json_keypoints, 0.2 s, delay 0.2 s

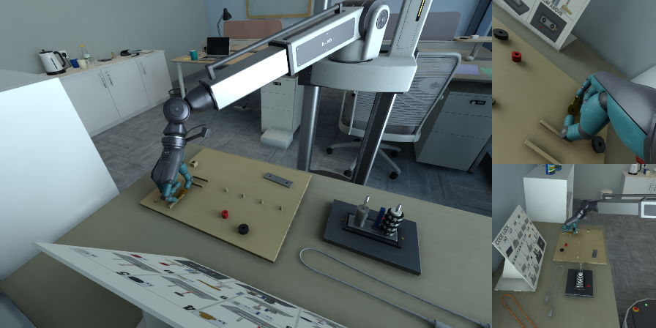R 760 -304 13, -1 12 -99, 99 11 0, 24, tips 16 19 106, 16 78 105, 6 37 86, -8 31 78, -18 32 70. Base. Camera 1068 87 443, -70 -40 -59, -46 89 -6
{"arm": {"points": [761.9, -318.8, 132.4, 738.6, -306.5, 13.3, 782.1, -301.5, 13.3], "thumb": [16.5, 18.5, 106.0], "index": [16.3, 78.1, 104.8], "middle": [6.1, 36.5, 86.4], "ring": [-8.4, 31.4, 78.4], "little": [-18.5, 32.1, 70.2]}, "base": [0.0, 0.0, 0.000]}

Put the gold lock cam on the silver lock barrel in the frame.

{"arm": {"points": [761.8, -318.5, 131.5, 741.8, -306.1, 12.4, 778.6, -302.0, 12.4], "thumb": [16.5, 22.7, 103.9], "index": [16.3, 73.1, 104.7], "middle": [6.1, 36.7, 86.4], "ring": [-8.5, 31.3, 78.3], "little": [-18.2, 32.2, 70.4]}}
